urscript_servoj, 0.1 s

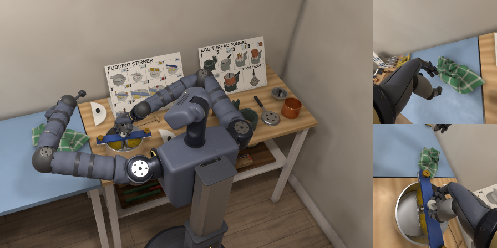R joints 99 5 -105 100 62 -55 68, 467 148 116, 0 0 -100, 75 66 0, 24, tips 15 26 124, 24 65 125, 6 64 125, -11 43 56, -22 42 51. L joints 122 67 -120 103 67 -71 69, 570 412 202, 0 0 -100, -87 -50 0, 35, tips 15 -22 124, 24 -72 125, 6 -72 125, -10 -40 66, -21 -40 59. Torso joints 704. Base. Camera -761 517 1520, 60 -35 -72, -45 -89 6
servoj([1.7346, 0.0799, -1.8362, 1.7498, 1.0746, -0.9618, 1.1805]) # right
rq_move(192) # right
set_thumb([0.015, 0.026, 0.124]) # right
set_index([0.024, 0.065, 0.125]) # right
set_middle([0.006, 0.064, 0.125]) # right
set_ring([-0.011, 0.043, 0.056]) # right
set_little([-0.022, 0.042, 0.051]) # right
servoj([2.1232, 1.1669, -2.1024, 1.7899, 1.1758, -1.2352, 1.2045]) # left
rq_move(163) # left
set_thumb([0.015, -0.022, 0.124]) # left
set_index([0.024, -0.072, 0.125]) # left
set_middle([0.006, -0.072, 0.125]) # left
set_ring([-0.010, -0.040, 0.066]) # left
set_little([-0.021, -0.040, 0.059]) # left
set_torso([0.704])
set_base([0.000, 0.000, 0.0000])

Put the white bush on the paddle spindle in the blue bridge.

servoj([1.7322, 0.0768, -1.8369, 1.7508, 1.0699, -0.9642, 1.1859]) # right
rq_move(231) # right
set_thumb([0.018, 0.036, 0.122]) # right
set_index([0.022, 0.057, 0.123]) # right
set_middle([0.006, 0.063, 0.125]) # right
rq_move(162) # left
set_base([0.000, 0.000, 0.0003])
